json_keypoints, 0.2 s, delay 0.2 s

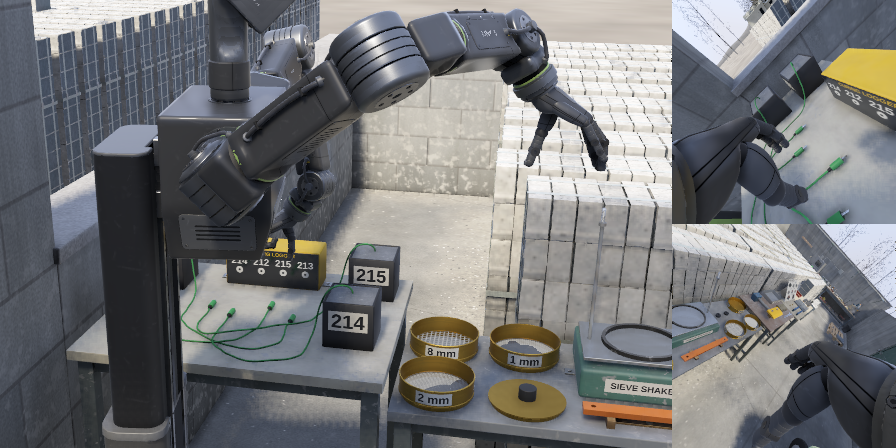R 561 -97 537, 0 0 -100, 100 0 0, 81, tips 13 -10 103, 18 89 104, 3 90 105, -11 90 102, -24 88 86. L 71 497 150, 0 -1 -100, 99 -16 0, 54, tips 13 -6 105, 20 -71 106, 5 -73 105, -8 -34 56, -18 -33 50. Base. Camera 264 -1375 867, -3 95 -32, 100 3 1
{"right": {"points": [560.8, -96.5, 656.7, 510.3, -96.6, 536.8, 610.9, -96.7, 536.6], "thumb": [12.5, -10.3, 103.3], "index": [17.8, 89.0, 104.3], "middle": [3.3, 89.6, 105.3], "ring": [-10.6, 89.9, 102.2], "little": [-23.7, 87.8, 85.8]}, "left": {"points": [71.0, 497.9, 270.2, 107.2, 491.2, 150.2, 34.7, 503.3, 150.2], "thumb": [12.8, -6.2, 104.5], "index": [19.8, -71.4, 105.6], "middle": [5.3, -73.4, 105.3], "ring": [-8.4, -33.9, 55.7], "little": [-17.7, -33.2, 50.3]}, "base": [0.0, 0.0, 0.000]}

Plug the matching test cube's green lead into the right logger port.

{"right": {"points": [560.6, -96.8, 656.6, 510.2, -96.8, 536.7, 610.8, -96.9, 536.6]}, "left": {"points": [53.2, 515.0, 179.3, 75.7, 510.2, 59.3, 30.3, 518.2, 59.3], "thumb": [12.8, -20.2, 104.6], "index": [19.8, -59.0, 105.6], "middle": [5.3, -59.4, 105.3], "ring": [-8.4, -33.9, 55.5], "little": [-17.8, -32.7, 50.4]}}
